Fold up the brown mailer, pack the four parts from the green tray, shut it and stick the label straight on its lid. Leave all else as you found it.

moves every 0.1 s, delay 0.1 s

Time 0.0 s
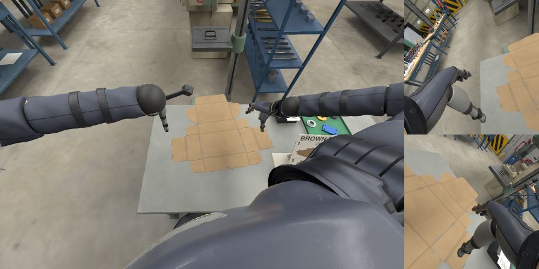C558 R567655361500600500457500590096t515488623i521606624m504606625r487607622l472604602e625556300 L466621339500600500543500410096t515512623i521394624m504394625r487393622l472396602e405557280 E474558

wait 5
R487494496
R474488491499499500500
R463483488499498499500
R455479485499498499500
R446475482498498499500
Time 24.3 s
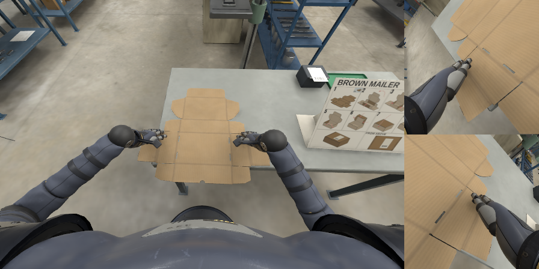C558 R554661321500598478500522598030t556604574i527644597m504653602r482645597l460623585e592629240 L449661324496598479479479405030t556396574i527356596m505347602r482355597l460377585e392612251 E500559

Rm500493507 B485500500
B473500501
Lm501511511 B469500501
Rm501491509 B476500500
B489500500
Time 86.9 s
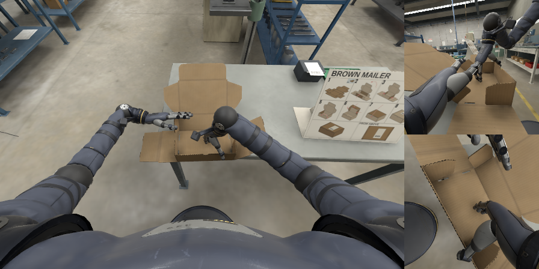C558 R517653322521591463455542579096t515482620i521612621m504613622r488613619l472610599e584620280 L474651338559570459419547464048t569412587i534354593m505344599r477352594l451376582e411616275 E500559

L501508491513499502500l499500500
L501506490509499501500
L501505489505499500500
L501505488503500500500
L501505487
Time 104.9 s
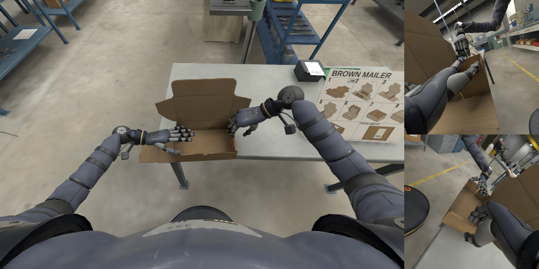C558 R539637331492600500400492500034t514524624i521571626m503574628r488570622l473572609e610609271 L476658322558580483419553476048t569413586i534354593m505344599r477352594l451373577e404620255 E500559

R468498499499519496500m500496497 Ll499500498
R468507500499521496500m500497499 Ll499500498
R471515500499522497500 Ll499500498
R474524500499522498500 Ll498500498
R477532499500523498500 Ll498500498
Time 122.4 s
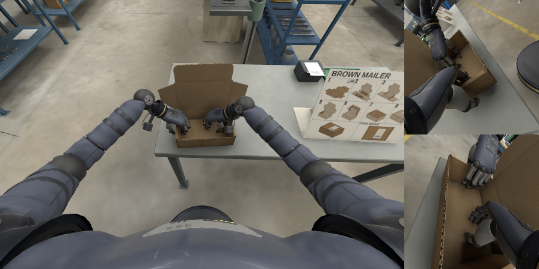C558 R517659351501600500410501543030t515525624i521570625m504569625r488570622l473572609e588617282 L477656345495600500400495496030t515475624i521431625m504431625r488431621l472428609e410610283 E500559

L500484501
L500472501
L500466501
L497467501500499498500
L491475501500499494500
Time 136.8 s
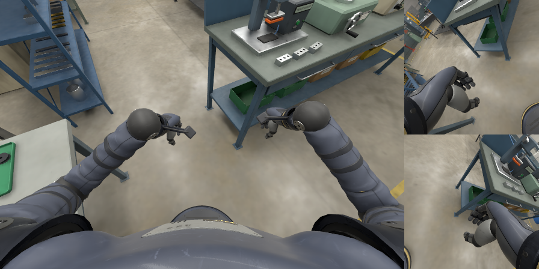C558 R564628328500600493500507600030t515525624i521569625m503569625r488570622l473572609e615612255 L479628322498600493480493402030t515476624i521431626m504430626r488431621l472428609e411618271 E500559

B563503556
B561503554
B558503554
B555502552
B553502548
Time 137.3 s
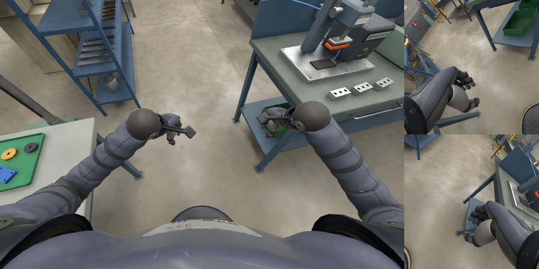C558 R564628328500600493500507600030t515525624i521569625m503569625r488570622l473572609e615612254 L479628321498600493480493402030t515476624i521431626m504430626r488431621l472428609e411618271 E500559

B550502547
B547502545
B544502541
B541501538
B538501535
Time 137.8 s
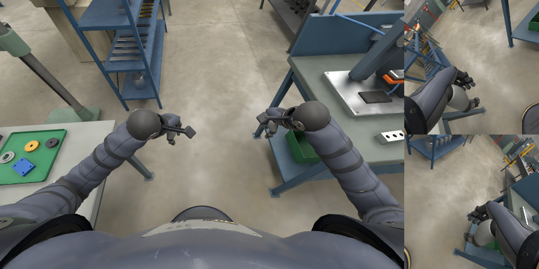C558 R564628328500600493500507600030t515525624i521569625m503569625r488570622l473572609e615612254 L479628321499600493480493402030t515476624i521431626m504430626r488431621l472428609e411618271 E500559

B535501533
B532501530
B528501525
B524500522
R501499498 B521500519
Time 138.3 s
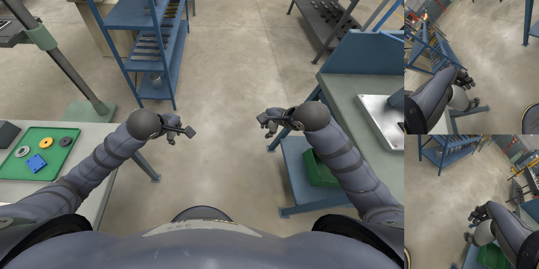C558 R564628328500600493500507600030t515525624i521569625m503569625r488570622l473572609e615612254 L479628321499600493480493402030t515476624i521431626m504430626r488431621l472428609e412618271 E500559

L501499499 B517500517
B513500514
B510500510
B506500507
hold
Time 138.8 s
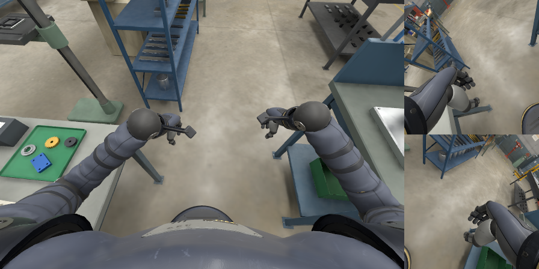C558 R564628328500600493500507600030t515525624i521569625m503569625r488570622l473572609e615612254 L479628322499600493480493402030t515476624i521431626m504430626r488431621l472428609e412618271 E500559

hold
hold
R500500500
hold
hold
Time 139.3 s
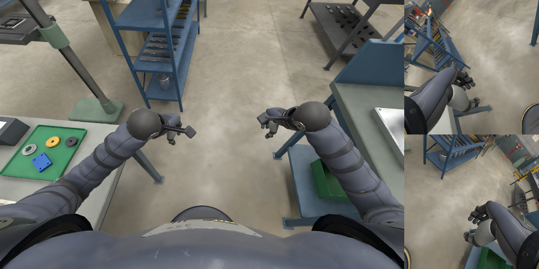C558 R564628328500600493500507600030t515525624i521569625m503569625r488570622l473572609e615612254 L479628322498600493480493402030t515476624i521431626m504430626r488431621l472428609e412618271 E500559

hold
hold
B501500502
B503500508
B506500517
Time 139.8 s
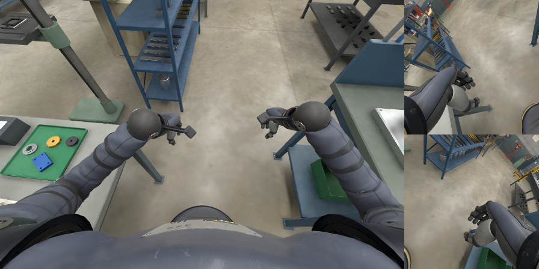C558 R564628328500600493500507600030t515525624i521569625m503569625r488570622l473572609e615612255 L479628322498600493480493402030t515476624i521431626m504430626r488431621l472428609e411618272 E500559

B509500526
R499500501 B512500535
R499500501 B515501543
L499500500 B517501550
R499500501 B519501555
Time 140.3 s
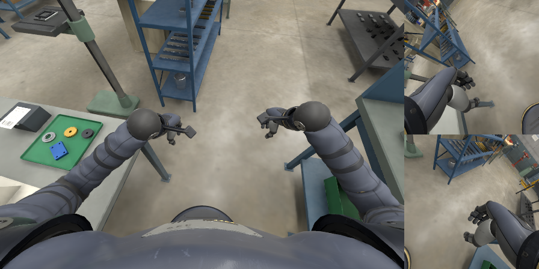C558 R564628328500600493500507600030t515525624i521569625m503569625r488570622l473572609e615612255 L479628322498600493480493402030t515476624i521431626m504430626r488431621l472428609e411618272 E500559

L499500500 B522501562
R499500500 L499500500 B524501568
B525502573
B526502576
R498499500 B527502578
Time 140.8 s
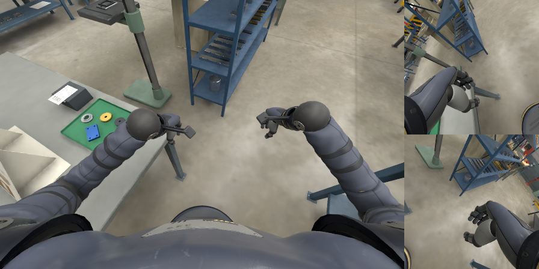C558 R564628328500600493500507600030t515525624i521569625m503569625r488570622l473572609e615612255 L479628322498600493480493402030t515476624i521431626m504430626r488431621l472428609e411618271 E500559

B528502579
R500500500 B528502580
B527502579
B527502578
B526502576
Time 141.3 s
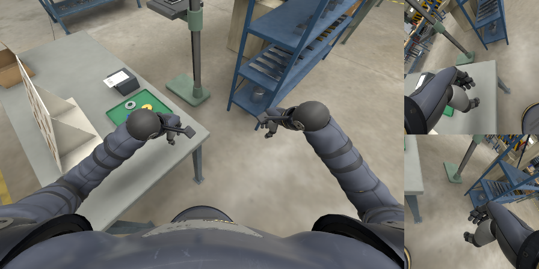C558 R564628328500600493500507600030t515525624i521569625m503569625r488570622l473572609e615612255 L479628322498600493480493402030t515476624i521431626m504430626r488431621l472428609e411618271 E500559

B524502572
B523502567
B521502561
B519502554
B516501547
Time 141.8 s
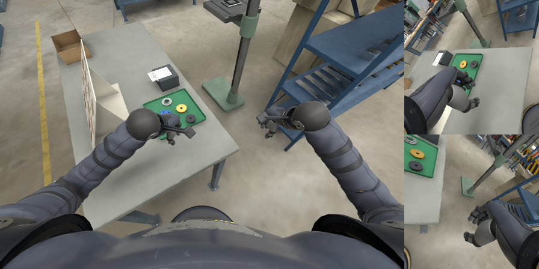C558 R564628328500600493500507600030t515525624i521569625m503569625r488570622l473572609e615612255 L479628322499600493480493402030t515476624i521431626m504430626r488431621l472428609e411618271 E500559

B514501540
B511501533
R501500499 B508501525
L501500500 B505501515
R502499498 B502501507
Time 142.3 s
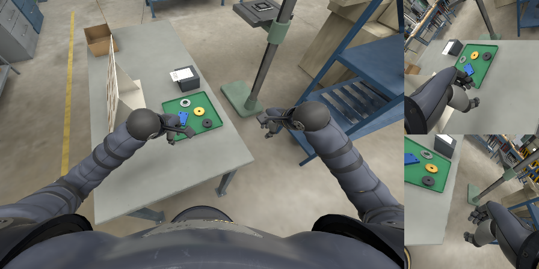C558 R564628328500600493500507600030t515525624i521569625m503569625r488570622l473572609e615612254 L479628322499600493480493402030t515476624i521431626m504430626r488431621l472428609e412618271 E500559

hold
hold
R499500500
L500500500
hold
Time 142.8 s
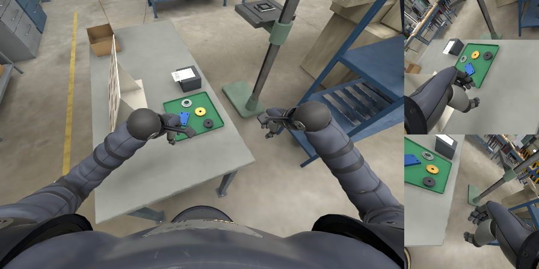C558 R564628328500600493500507600030t515525624i521569625m503569625r488570622l473572609e615612254 L479628322498600493480493402030t515476624i521431626m504430626r488431621l472428609e412618271 E500559

hold
hold
Lt500501500i500498500 B500500500
Lt500509502i501489502m501495501r500505498l500502500
Lt500521502i501479502m501482502r501521485l503514495
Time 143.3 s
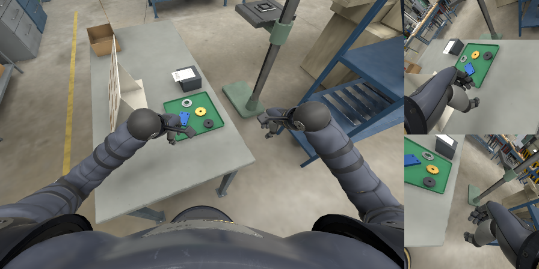C558 R564628328500600493500507600030t515525624i521569625m503569625r488570622l473572609e615612255 L479628322498600493480493402031t515476624i521430626m504430626r488431621l472428609e412618272 E500559

Lt500528500i502470499m502473501r502527468l507530480
Lt500527497i502475497m502472499r502522454l506530462
Li502485497m502480498r501507464l504516461
Lm501490498r501501479l501503475
Ll500500490
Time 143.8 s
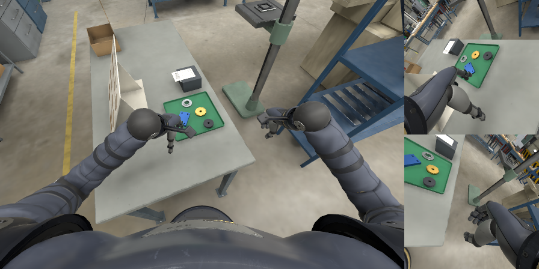C558 R564628328500600493500507600030t515525624i521569625m503569625r488570622l473572609e615612254 L479628322498600493480493402096t515511623i524395625m506395626r490459569l479461565e412618271 E500559

Li500499500r500500498l500500498
L505502505500503500500t500493501i500511501m500508500r500500499l500500496
L513506515501509500500t500489501i500514501m500512500
L522510525501515499500t500486501i500512500m500512500r500500499
L529513534501520498500t500489500i500503500m500511500
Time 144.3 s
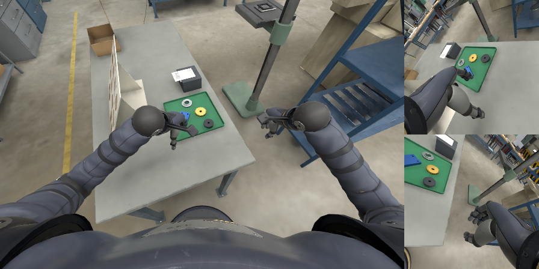C558 R564628328500600493500507600030t515525624i521569625m503569625r488570622l473572609e615612255 L485631328498600494467493406079t515501624i524408625m506405625r490460566l479461560e414618275 E500559

L535516540502524498500t500491501i499503501m500504500r500500499
L539518545503527498500t500497500i500504500m500502500
L539517546503528498500t500493500i500503500m500503500
L536516543503526498500t501484499i500506500m500508499r500500498l500499498
L531514536503522498500t500499500i500501500m500502500r500500501l500499500
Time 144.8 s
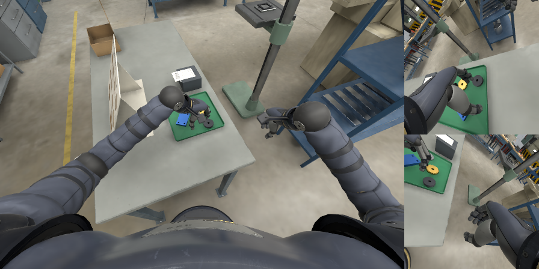C558 R564628328500600493500507600030t515525624i521569625m503569625r488570622l473572609e615612254 L504640351498600498427497432059t515487625i524413626m506413625r490460565l479461559e426612290 E500559

L526511529502518498500t500507500r500500501l500500501
L517507519502512498500
L507503509
L501500502i500499500
hold
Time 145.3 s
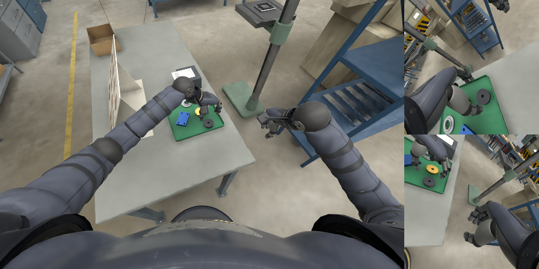C558 R564628328500600493500507600030t515525624i521569625m503569625r488570622l473572609e615612254 L512643360500600500416500446066t515494625i524413626m506413625r490460566l479461560e434608296 E500559

hold
L500512500
L500524500
L500530499
L500528500
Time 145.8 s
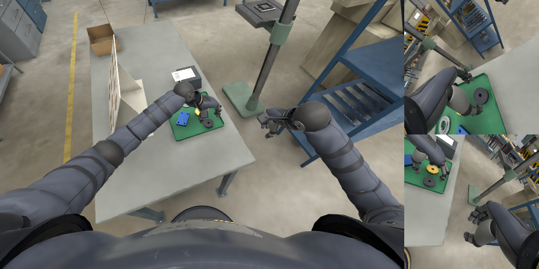C558 R564628328500600493500507600030t515525624i521569625m503569625r488570622l473572609e615612254 L512652360500600500416500446067t515494625i524412626m506413625r490460566l479461560e434611294 E500559

L500523500
L500518500
L500510499
hold
Li500499500
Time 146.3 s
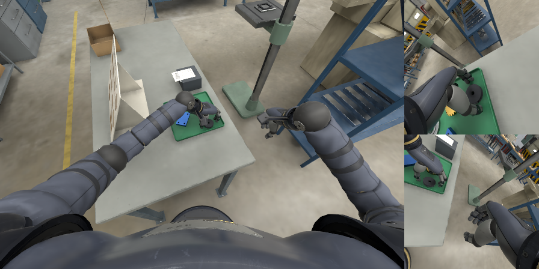C558 R564628328500600493500507600030t515525624i521569625m503569625r488570622l473572609e615612255 L512659360500600501416501446067t515494625i524412626m506413625r490460566l479461560e436613292 E500559

Lt500495500i500501500m500502500r500500499l500500499
Lt500491500i500504500m500505500r500500497l501500497
Lt501485499i500507500m500508499
Lt501483499i499508500m500509499r500500497l501499497
Lt501484498i499509499m500509499r500500497l501500497
Lt501486498i499511499m500510499r500500497l500500498
Lt500487498i500510499m500511499r500500497l500500498
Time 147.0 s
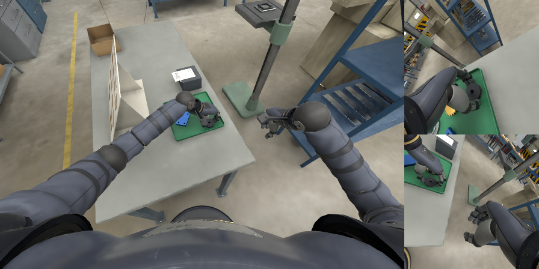C558 R564628328500600493500507600030t515525624i521569625m503569625r488570622l473572609e615612255 L512659360500600501416500446043t516480624i523422625m506421625r490460562l479461555e436613292 E500559

Lt500486497m500512498r500500497l500500498
Lt500485497i500506500m500511498l500499498
Lm500512498r500499498l500499498
L499498500t500485497i500505499
L499493500
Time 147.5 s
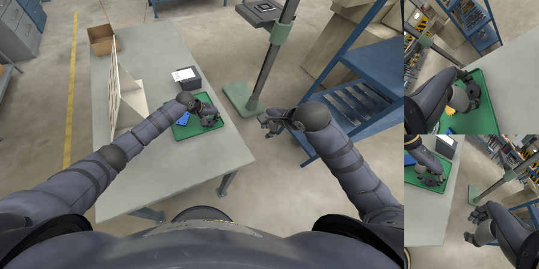C558 R564628328500600493500507600030t515525624i521569625m503569625r488570622l473572609e615612255 L512659360500600501416501446039t516479624i523426626m506425626r491460558l479460552e435613292 E500559

L500486501t500484497m500511497r499499499l500499499
L500480500
L500475500
L498473498499499500500r500499499
L488476486499492501500
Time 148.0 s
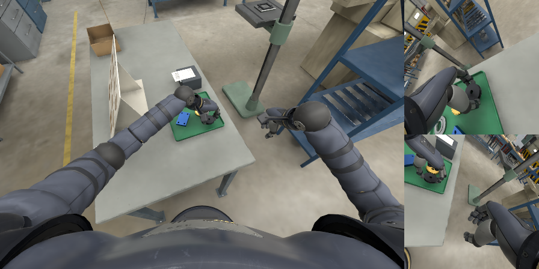C558 R564628328500600493500507600030t515525624i521569625m503569625r488570622l473572609e615612254 L512650360500600500416500446039t516479624i524426625m507425626r490459557l478459551e434610294 E500559

L476481473499484501500
L467480462498478501500
L462477456498474501500
L460476454498472502500
L461478455497472502500
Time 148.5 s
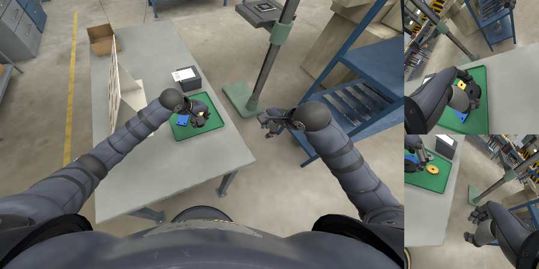C558 R564628328500600493500507600030t515525624i521569625m503569625r488570622l473572609e616612254 L497638342499600498441498419039t516479624i524426625m507425626r490458556l478459551e418616281 E500559

L465480461497475502500
L471483467497479502500
L478487475498485502500
L484491482499489501500t501484497i499504500m499512496r500499499
L491496491499494501500
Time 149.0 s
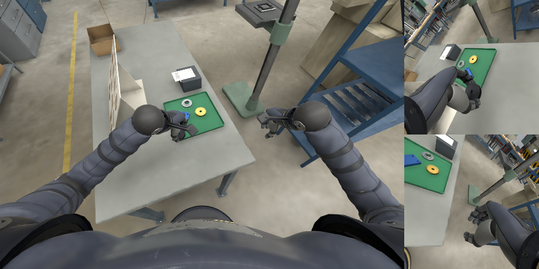C558 R564628328500600493500507600030t515525624i521569625m503569625r488570622l473572609e615612254 L481628324499600494476494403039t516479624i524426625m507425626r490458556l478459551e412618272 E500559

L498499497
hold
hold
hold
B501500507
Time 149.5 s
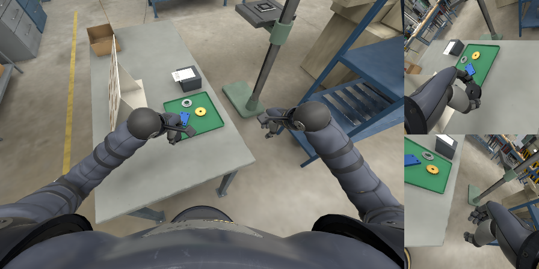C558 R564628328500600493500507600030t515525624i521569625m503569625r488570622l473572609e615612254 L479628322498600493479493402039t516479624i523426625m506425626r490457556l478459551e412618272 E500559

B502500520
L499500500 B502500534
R498500501 B503500546
L498499500 B505500556
L498499500 B505500565
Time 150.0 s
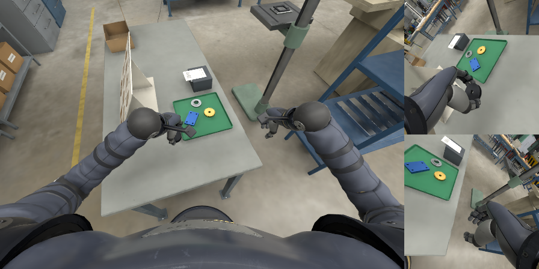C558 R564628329500600493500507600030t515525624i521569625m503569625r488570622l473572609e614612258 L479628322498600493479493402039t516479624i523426625m506425626r490457556l478459551e410618270 E500559

B505500570
R499500500 Lt499484496 B506500573
B506500573
B505500570
B505500565
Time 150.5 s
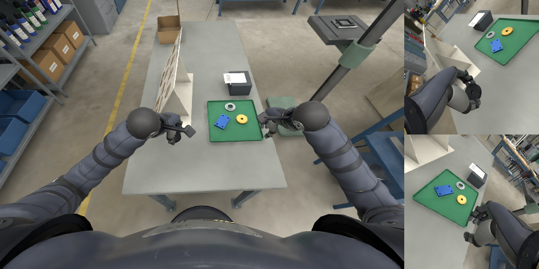C558 R564628329500600493500507600030t515525624i521569625m503569625r488570622l473572609e615612255 L479628322498600493479493402039t516479624i523426625m506425626r490457556l478459551e411618272 E500559

B505500557
B504500547
B503500535
R502499499 B502500521
L502499499
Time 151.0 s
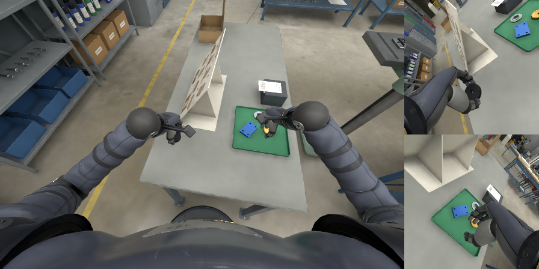C558 R564628328500600493500507600030t515525624i521569625m503569625r488570622l473572609e615612255 L479628322498600493479493402039t516479624i523426625m506425626r490457556l478459551e411618271 E500559

hold
R501500499
L500500500t499485497m500512495
hold
hold
